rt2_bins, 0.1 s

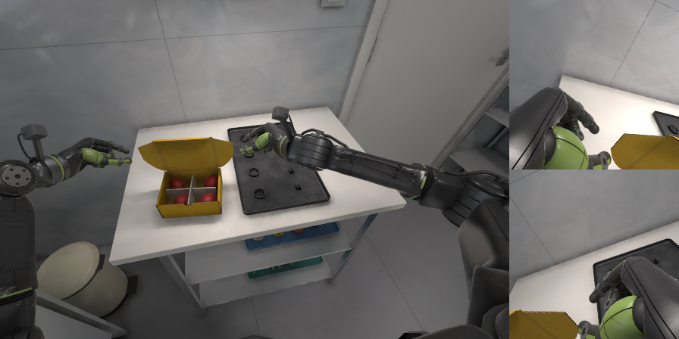R 578 -103 966, 35 76 -54, 91 -42 0, 14, tips 15 27 124, 15 68 126, 7 44 74, -10 40 66, -22 39 59. L 608 211 964, 20 -81 -55, -97 -25 1, 14, tips 15 -26 125, 15 -67 125, 6 -44 75, -10 -40 66, -21 -39 60. Base. Head -13 46. Camera 101 -18 1371, 67 -16 -72, -23 -97 0

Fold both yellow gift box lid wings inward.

0 128 128 128 127 126 124 217 128 128 128 128 128 128 128 128 128 128 128 128 128 128 128 132 127 129 128 129 126 218 128 128 128 128 128 128 128 128 128 128 128 128 128 128 128 128 128 128 128 128
